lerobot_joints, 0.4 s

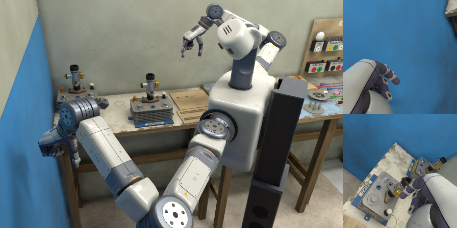R joints 40 104 -9 113 126 -79 -19, 377 -381 345, 0 0 -100, 74 67 0, 47, tips 15 4 124, 15 89 125, 6 44 74, -10 40 66, -21 39 59. L joints 101 96 -70 114 93 -82 15, 424 456 293, 0 0 -100, -100 8 0, 47, tips 15 -4 123, 15 -89 124, 6 -43 74, -10 -40 66, -21 -39 60. Torso joints 651. Base. Camera -136 972 879, 35 -78 -52, -90 -43 3
{"right_j1.pos": 39.9, "right_j2.pos": 103.8, "right_j3.pos": -9.0, "right_j4.pos": 113.3, "right_j5.pos": 126.1, "right_j6.pos": -78.5, "right_j7.pos": -18.5, "right_grip.pos": 49, "right_thumb_x.pos": 14.8, "right_thumb_y.pos": 3.8, "right_thumb_z.pos": 124.5, "right_index_x.pos": 14.8, "right_index_y.pos": 88.9, "right_index_z.pos": 125.3, "right_middle_x.pos": 6.3, "right_middle_y.pos": 43.6, "right_middle_z.pos": 74.2, "right_ring_x.pos": -10.0, "right_ring_y.pos": 40.3, "right_ring_z.pos": 65.9, "right_little_x.pos": -21.1, "right_little_y.pos": 38.9, "right_little_z.pos": 59.4, "left_j1.pos": 100.7, "left_j2.pos": 96.0, "left_j3.pos": -70.4, "left_j4.pos": 114.5, "left_j5.pos": 92.6, "left_j6.pos": -82.2, "left_j7.pos": 14.9, "left_grip.pos": 49, "left_thumb_x.pos": 15.0, "left_thumb_y.pos": -4.5, "left_thumb_z.pos": 123.1, "left_index_x.pos": 14.8, "left_index_y.pos": -89.2, "left_index_z.pos": 124.2, "left_middle_x.pos": 6.3, "left_middle_y.pos": -43.3, "left_middle_z.pos": 74.2, "left_ring_x.pos": -9.6, "left_ring_y.pos": -40.3, "left_ring_z.pos": 65.9, "left_little_x.pos": -21.4, "left_little_y.pos": -39.4, "left_little_z.pos": 59.5, "t1.pos": 650.5, "forward.pos": 0.0, "left.pos": 0.0, "turn_left.pos": 0.0}

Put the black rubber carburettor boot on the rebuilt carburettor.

{"right_j1.pos": 40.4, "right_j2.pos": 104.0, "right_j3.pos": -9.7, "right_j4.pos": 113.5, "right_j5.pos": 126.2, "right_j6.pos": -78.6, "right_j7.pos": -18.7, "right_grip.pos": 49, "right_thumb_x.pos": 14.8, "right_thumb_y.pos": 3.9, "right_thumb_z.pos": 124.5, "right_index_x.pos": 14.6, "right_index_y.pos": 88.9, "right_index_z.pos": 125.6, "right_middle_x.pos": 6.3, "right_middle_y.pos": 43.7, "right_middle_z.pos": 74.4, "right_ring_x.pos": -10.4, "right_ring_y.pos": 40.4, "right_ring_z.pos": 65.8, "right_little_x.pos": -20.7, "right_little_y.pos": 38.9, "right_little_z.pos": 59.5, "left_j1.pos": 100.7, "left_j2.pos": 96.0, "left_j3.pos": -70.4, "left_j4.pos": 114.5, "left_j5.pos": 92.6, "left_j6.pos": -82.2, "left_j7.pos": 14.9, "left_grip.pos": 49, "left_thumb_x.pos": 15.0, "left_thumb_y.pos": -4.2, "left_thumb_z.pos": 123.3, "left_index_x.pos": 15.1, "left_index_y.pos": -89.4, "left_index_z.pos": 124.3, "left_middle_x.pos": 6.1, "left_middle_y.pos": -43.5, "left_middle_z.pos": 73.8, "left_ring_x.pos": -10.4, "left_ring_y.pos": -39.9, "left_ring_z.pos": 65.8, "left_little_x.pos": -21.4, "left_little_y.pos": -39.4, "left_little_z.pos": 59.3, "t1.pos": 650.5, "forward.pos": 0.0, "left.pos": 0.0, "turn_left.pos": 0.0}
